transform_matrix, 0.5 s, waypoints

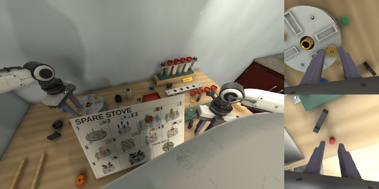R 177 -379 867, -17 12 -98, -60 -80 0, 32. L 545 183 913, 0 0 -100, -89 46 0, 37. Base. Head -24 49. Camera 142 -32 1367, 60 -27 -75, -41 -91 0
right matrix: 0.784 -0.596 -0.171 0.177 -0.583 -0.803 0.123 -0.379 -0.211 0.003 -0.978 0.867; gripper: 0.032
left matrix: -0.455 -0.890 0.004 0.545 -0.890 0.455 0.001 0.183 -0.002 -0.004 -1.000 0.913; gripper: 0.037
base: 0.000 0.000 0.000
head: -0.418 0.849

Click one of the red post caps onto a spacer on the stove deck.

right matrix: 0.785 -0.596 -0.170 0.177 -0.583 -0.803 0.123 -0.379 -0.210 0.002 -0.978 0.867
left matrix: -0.232 -0.973 -0.005 0.543 -0.972 0.232 -0.036 0.214 0.036 -0.004 -0.999 0.966; gripper: 0.032
base: 0.000 0.000 0.001
